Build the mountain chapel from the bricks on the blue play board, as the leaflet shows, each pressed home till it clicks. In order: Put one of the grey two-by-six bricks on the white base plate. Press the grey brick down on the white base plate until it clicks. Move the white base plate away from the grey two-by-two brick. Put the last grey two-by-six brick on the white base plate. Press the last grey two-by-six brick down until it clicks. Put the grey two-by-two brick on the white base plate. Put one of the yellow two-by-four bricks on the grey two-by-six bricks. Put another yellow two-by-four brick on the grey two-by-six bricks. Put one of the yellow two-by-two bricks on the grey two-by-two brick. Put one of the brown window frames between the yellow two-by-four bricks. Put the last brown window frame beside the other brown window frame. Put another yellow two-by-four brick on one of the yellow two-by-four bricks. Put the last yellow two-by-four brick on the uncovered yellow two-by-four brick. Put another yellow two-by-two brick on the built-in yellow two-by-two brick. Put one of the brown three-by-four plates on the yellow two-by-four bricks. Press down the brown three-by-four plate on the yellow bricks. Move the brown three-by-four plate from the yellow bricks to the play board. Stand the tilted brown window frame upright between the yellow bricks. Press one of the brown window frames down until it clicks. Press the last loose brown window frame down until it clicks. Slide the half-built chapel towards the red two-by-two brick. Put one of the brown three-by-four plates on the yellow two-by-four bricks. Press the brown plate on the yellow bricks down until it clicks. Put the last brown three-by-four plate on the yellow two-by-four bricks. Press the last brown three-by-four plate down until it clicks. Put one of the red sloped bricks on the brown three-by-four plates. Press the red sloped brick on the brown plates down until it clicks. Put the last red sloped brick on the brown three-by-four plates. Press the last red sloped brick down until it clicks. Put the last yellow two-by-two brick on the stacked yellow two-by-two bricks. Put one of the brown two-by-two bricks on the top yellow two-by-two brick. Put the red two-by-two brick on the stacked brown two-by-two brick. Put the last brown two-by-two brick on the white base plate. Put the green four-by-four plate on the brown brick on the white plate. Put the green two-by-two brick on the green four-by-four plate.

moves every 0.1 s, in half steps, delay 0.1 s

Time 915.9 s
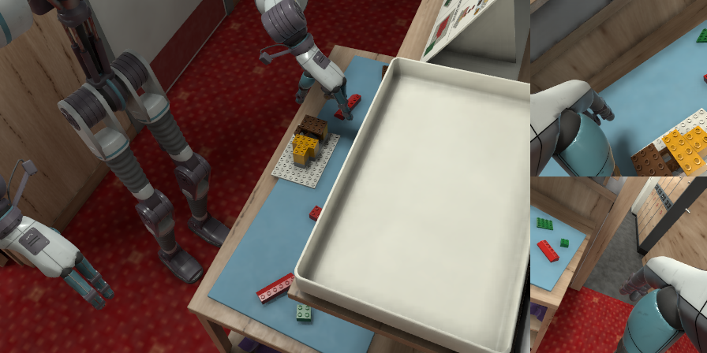C552 R381708363500600500578500438119t521486652i530630654m506630655e248659400 L511734488498600500413498550085t522514652i522371653m508445593e477691616

L493510499503498503500t500491502i500509502
L485518500504496505500t500488502i500511502
L480522500504494505500t500486501i500511501
L480522500504494505500t499488500i499508500
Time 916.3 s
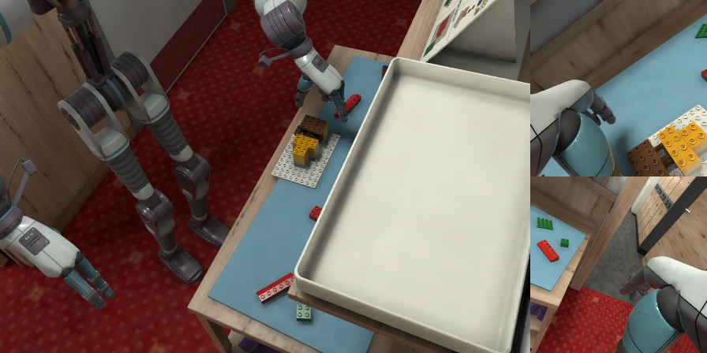C552 R381708363500600500578500438119t521486652i530630654m506630655e248659400 L508736488496600502412495548071t522504654i522381655m508445593e477692615

L480524500502494506500t499490500i499509500
L482524499502494506500t500496500i500505500e494512492
L485524500504496505500t500496500i500504500e496510491
L491526499t500501500i501500500e493510494
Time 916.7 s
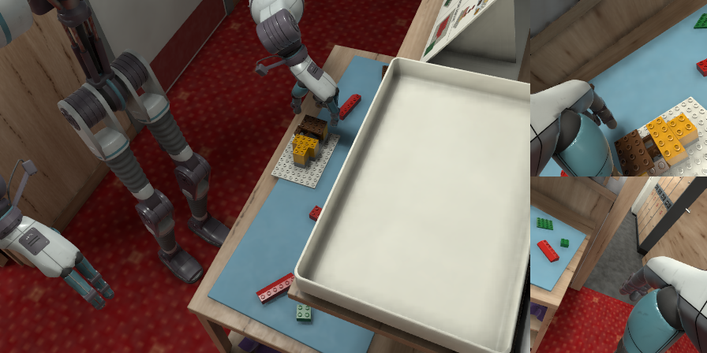C552 R381708363500600500578500438119t521486652i530630654m506630655e248659400 L504742488492600504411491544056t521494654i521390655m508445593e475695613

L496526500t500493500i500507500m500501498e493508499
L498522501500498500500t500500499i500501500m500501500
L500512500t500497500i500503500
L500504500t500501500i500499500m500500501
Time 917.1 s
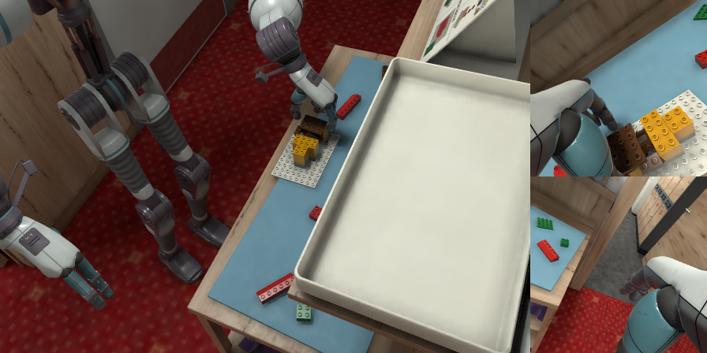C552 R381708363500600500578500438119t521486652i530630654m506630655e248659400 L503746488491599505410490542051t521491653i522393655m508446593e473698612

hold
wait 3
L499498498
hold
hold
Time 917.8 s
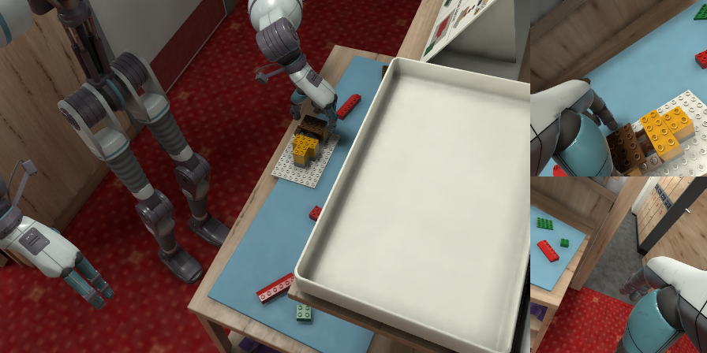C552 R381708363500600500578500438119t521486652i530630654m506630655e248659400 L503746488491600505410490543051t522491653i522393655m508446593e473698612

hold
L500504500499500498500
L500504500498500496500
L500504500
hold
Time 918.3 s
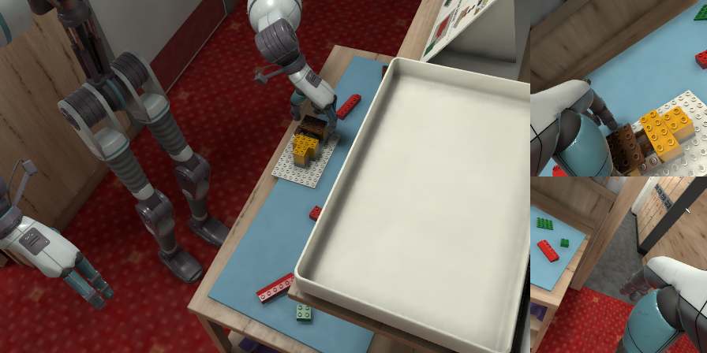C552 R381708363500600500578500438119t521486652i530630654m506630655e248659400 L503747487493600504410492543051t522491653i522393655m508446593e473698612

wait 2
Lt500497500i500503500
Lt500495500i500504500
Li500504500
Lt500496500i500504500
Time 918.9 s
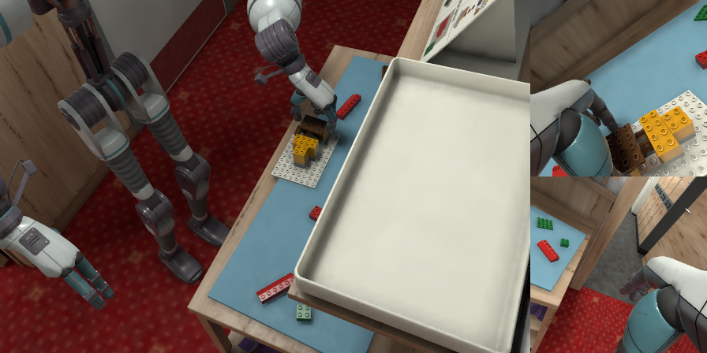C552 R381708363500600500578500438119t521486652i530630654m506630655e248659400 L503747487493600504410492543045t522487653i522397655m508446593e473698612

Lt500496500i500505500
Lt500496500
Lt500496500i500505500
Lt500496500i500505500
hold
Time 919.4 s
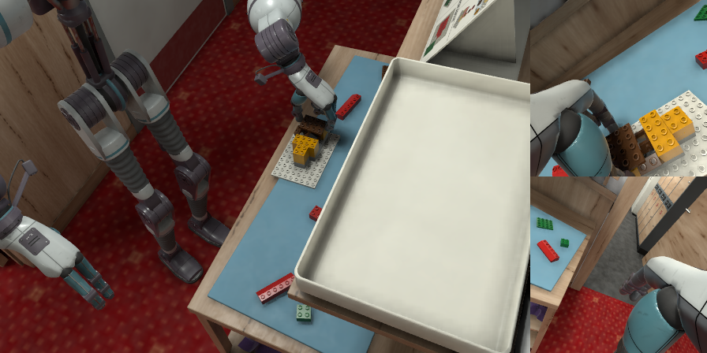C552 R381708363500600500578500438119t521486652i530630654m506630655e248659400 L503747487493600504410492543039t522483653i521401655m508446593e473698612

Lt501486498i502514498m500500497
Lt501476496i503524496m500501496
L500502500501500502500t501473495i503526495m500501496
L502502499503500507500t502472495i504528495m500500496
L504500498505500513500m500500496
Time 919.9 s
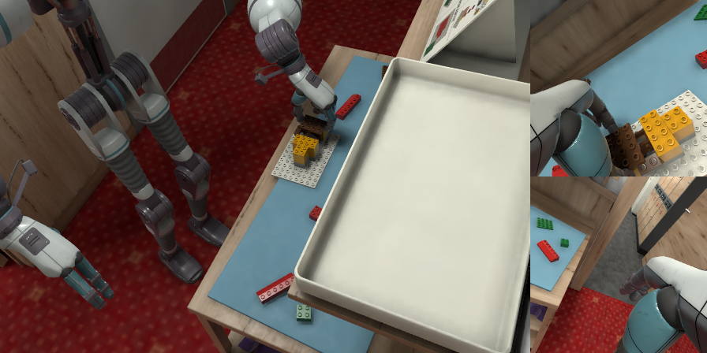C552 R381708363500600500578500438119t521486652i530630654m506630655e248659400 L503747487491599505410490543036t522481653i521403655m509447588e473698611

L506498498507502517500m500500496
L506498498510502519500m500500496
L507498497512500523500
L507498497513500525500m500500496
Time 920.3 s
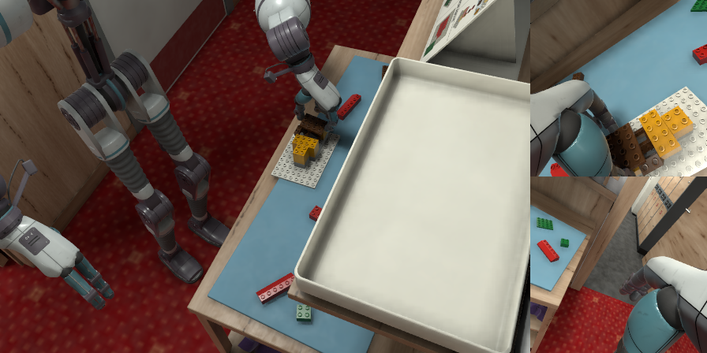C552 R381708363500600500578500438119t521486652i530630654m506630655e248659400 L504746487478597511413475542036t522481653i522404655m509446583e477698606

L506498498509500522500
hold
L500502500m500499498
hold
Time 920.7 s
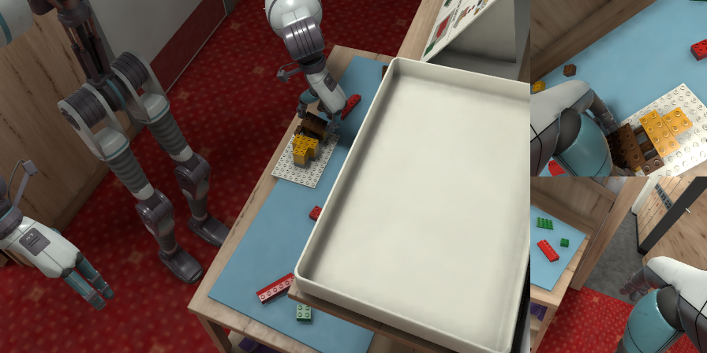C552 R381708363500600500578500438119t521486652i530630654m506630655e248659400 L505745487469594515415465540036t522481653i522404655m509446580e479698603

hold
L502500499506500508500m500499499
L505498496510502518500
L507498495511502521500
